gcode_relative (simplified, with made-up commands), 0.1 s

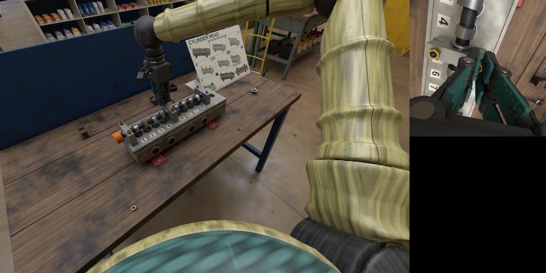R 717 -98 177, 1 0 -100, 93 36 1, 6. Base. Camera 124 -31 572, 63 -26 -73, -38 -92 0

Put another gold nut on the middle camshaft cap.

G91 G1 X0.0 Y0.0 Z0.0 A0.1 B0.1 C-5.5 S0.1
